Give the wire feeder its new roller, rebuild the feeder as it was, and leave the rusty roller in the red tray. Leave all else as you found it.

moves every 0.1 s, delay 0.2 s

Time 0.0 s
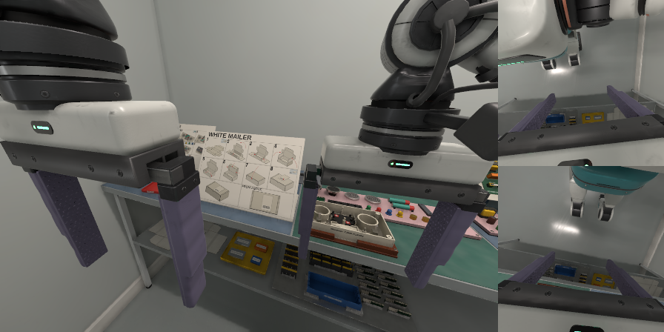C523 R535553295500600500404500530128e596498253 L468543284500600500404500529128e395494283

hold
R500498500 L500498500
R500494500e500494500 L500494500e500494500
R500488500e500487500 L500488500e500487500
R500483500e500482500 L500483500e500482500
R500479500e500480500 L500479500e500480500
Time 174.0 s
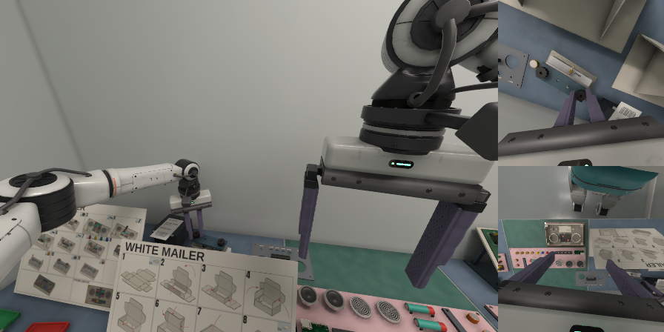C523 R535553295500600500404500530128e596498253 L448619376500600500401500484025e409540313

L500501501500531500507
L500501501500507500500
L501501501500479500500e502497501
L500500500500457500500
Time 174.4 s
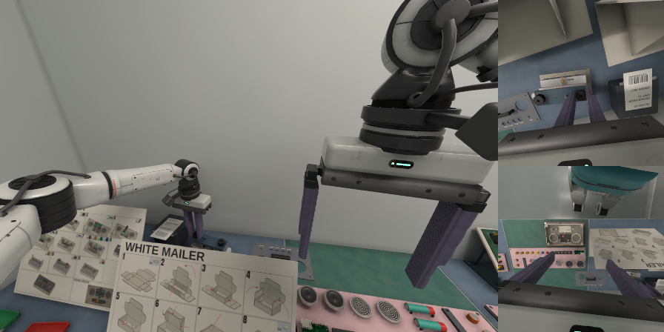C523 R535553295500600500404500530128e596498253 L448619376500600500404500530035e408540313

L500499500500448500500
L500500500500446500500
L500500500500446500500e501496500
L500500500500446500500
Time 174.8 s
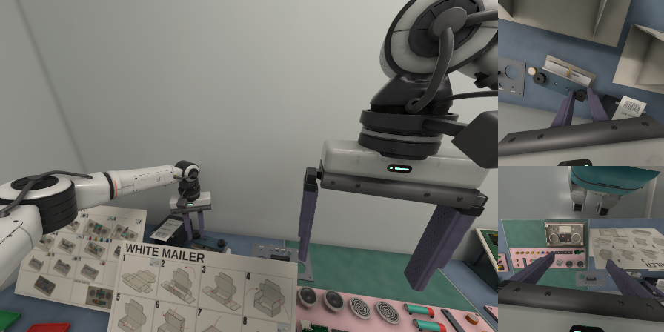C523 R535554295500600500404500530128e596498253 L448620376500600500409500458032e409540313

L501499500500446500500
L500499500500446500500
L500500500500447500500
L500500500500447500500
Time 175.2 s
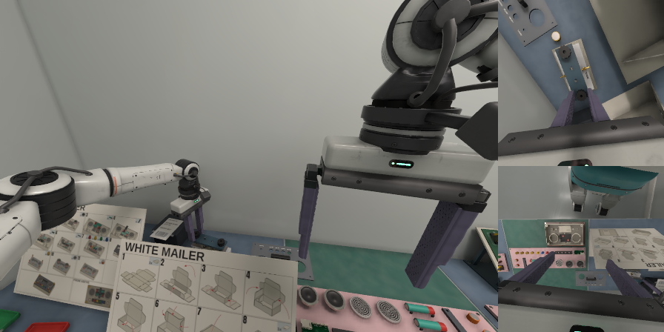C523 R535553295500600500404500530128e596497253 L448619376500600499469499405032e409538313

L500500500501446500500e500494500
L500500500501446500500
L500500500500446500500
L500501500500446500500
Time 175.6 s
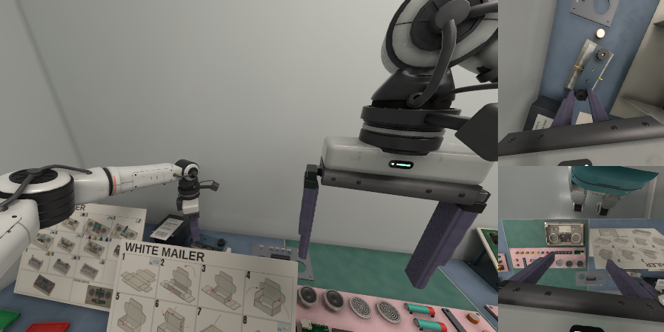C523 R535553295500600500404500529128e596498253 L448619376500600500548500412032e409537313

L500500501500447500500
L500499500500447500500
L500500500500446500500
L500500500500446500500
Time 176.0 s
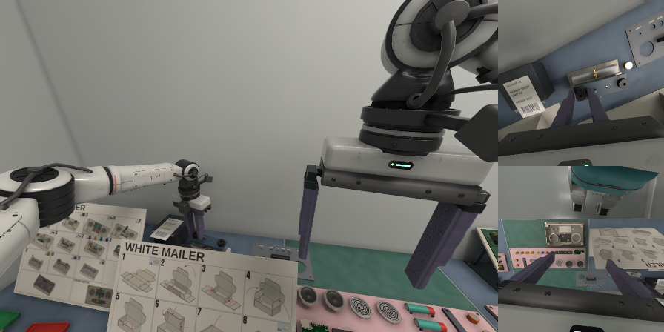C523 R535553295500600500404500530128e596498253 L448619376500600500597500475032e409536313

L499500500500446500500e501495500
L500500500501446500500
L501500500501447500500
L499500500500447500500
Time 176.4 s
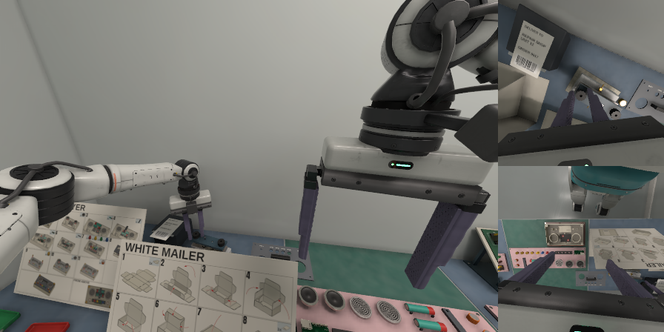C523 R535553295500600500404500530128e596498253 L448620376500600501584500555032e410535313

L499500500499446500500
L500500500500446500500e504494501
L501500500500446500500
L500500500500450500468
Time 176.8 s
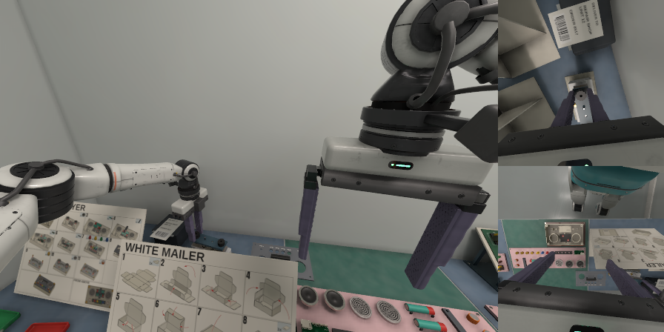C523 R535553295500600500404500530128e596498253 L448619376500600500517500599032e410533313

L500500500500469500500
L500500500
hold
L500500500500500500500
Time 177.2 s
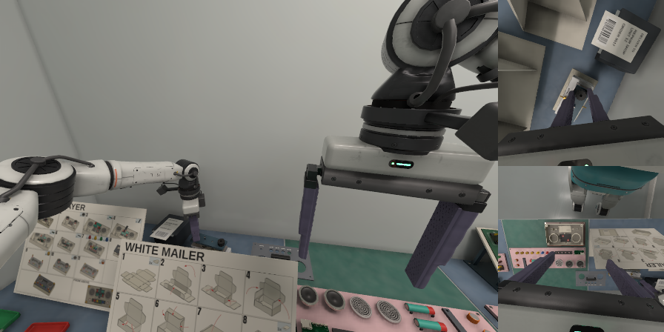C523 R535553295500600500404500530128e596497253 L448619376500600500470500595025e411532313

hold
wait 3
L500500500500523500500
L500500500500546500500
L500500500500553500500
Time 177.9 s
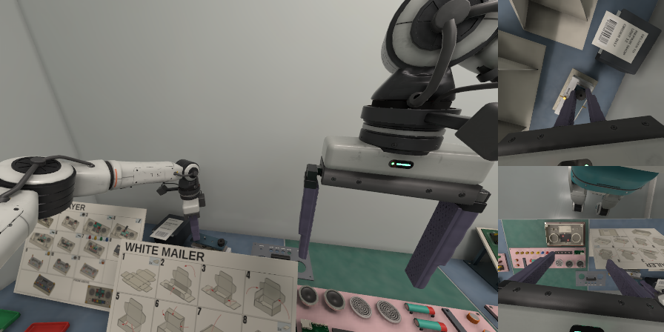C523 R535553295500600500404500530128e596497253 L448619376500600500483500599024e411533313

L500500500500553500500
L500500500500554500500
L500500500500554500500e500502501
L500500500500554500500
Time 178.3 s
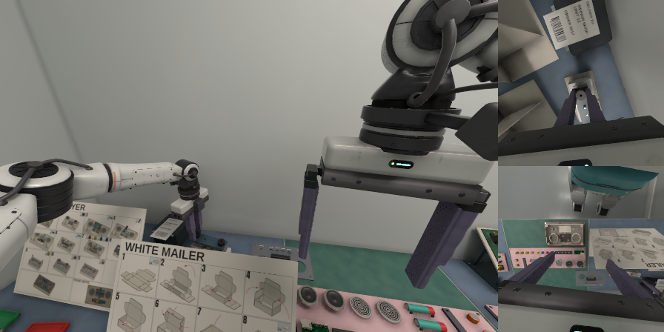C523 R535553295500600500404500530128e596498253 L448619376500600500560500580024e410535313

L500500501500554500500
L500500501500554500500
L500500501500554500500
L500500501500554500500
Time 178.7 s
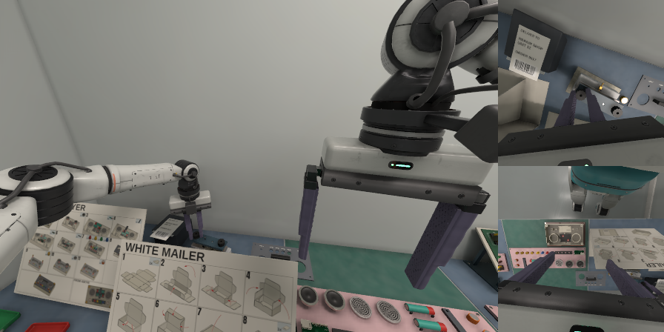C523 R535553295500600500404500530128e596498253 L448620376500600500600500510024e409536313

L501500501500553500500e501500500
L501500501500553500500
L501500501500554500500
L501500500501554500500
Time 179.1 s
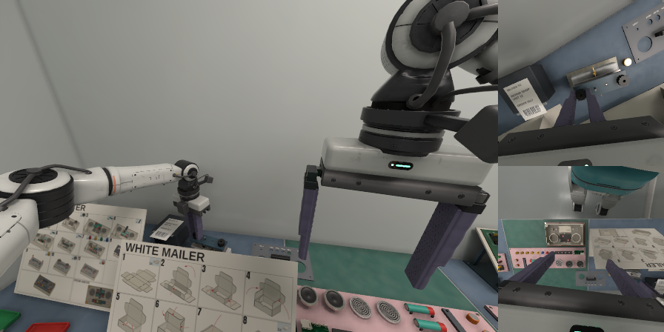C523 R535554295500600500404500530128e596498253 L448620376500600500575500434024e409537313

L501500500501554500500
L501500500500554500500
L501500500500554500500
L501500500500554500500e501499500
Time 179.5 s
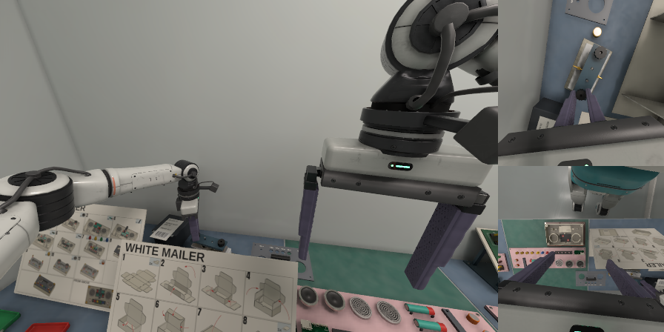C523 R535554295500600500404500530128e596498253 L448620376500600500503500400024e409539313

L501500500500554500500
L501500500500554500500
L501500500500554500500
L501500499500554500500
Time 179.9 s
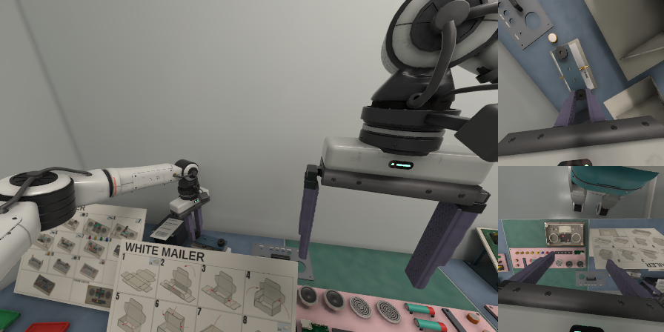C523 R535553295500600500404500530128e596498253 L448620376500600500429500430024e409539313

L501500499500554500500
L501500499500554500500
L500500499500551500510e500498500
L500500499500531500508
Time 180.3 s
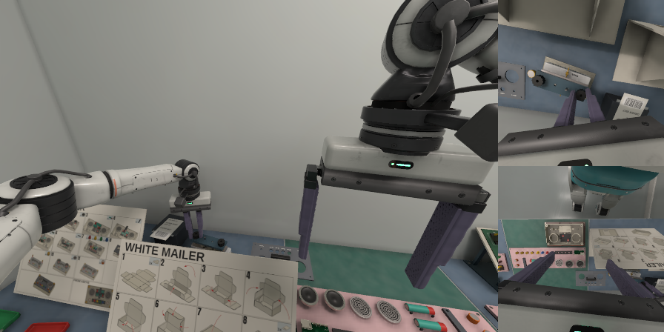C523 R535553295500600500404500530128e596498253 L448620376500600500400500505024e409540313

L500500499500507500500
L500500499500479500500
L500500500500457500500
L500500501500448500500
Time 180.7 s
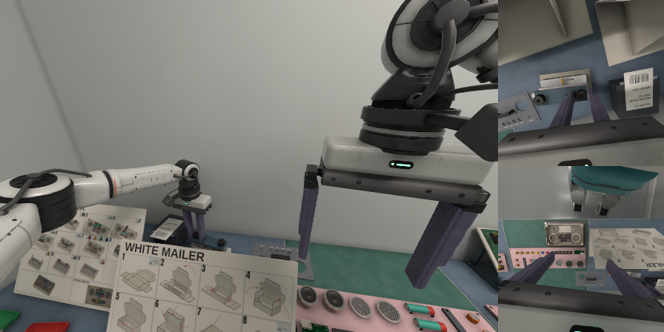C523 R535553295500600500404500530128e596498253 L448620376500600500402500518032e409540313

L500500501500446500500
L500500500500446500500
L500500500500447500500
L500500500500447500500e500495499
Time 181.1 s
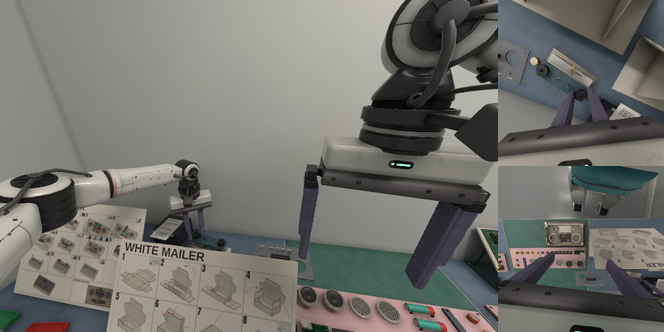C523 R535553295500600500404500530128e596498253 L448620376500600500419500441032e409539313

L500500500500447500500
L500500500500447500500
L500500500500446500500
L500500500500446500500
